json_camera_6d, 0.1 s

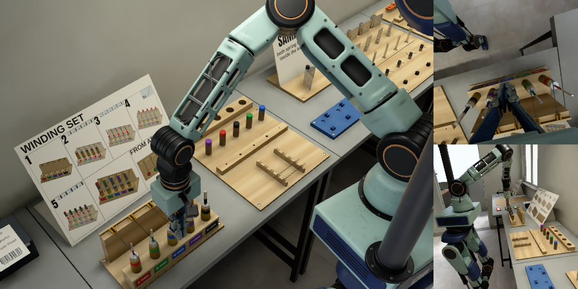R -89 207 1122, -1 72 69, -73 47 -49, 0. Base. Camera 1049, 1 -72 -70
{"arm": {"position": [-0.089, 0.207, 1.122], "rotation": [0.680, 0.514, -0.523, -0.733, 0.468, -0.494], "gripper": 0.000}, "base": [0.000, 0.000, 0.000]}

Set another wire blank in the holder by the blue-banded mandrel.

{"arm": {"position": [-0.089, 0.207, 1.122], "rotation": [0.680, 0.514, -0.523, -0.733, 0.468, -0.494], "gripper": 0.015}, "base": [0.000, 0.000, 0.000]}
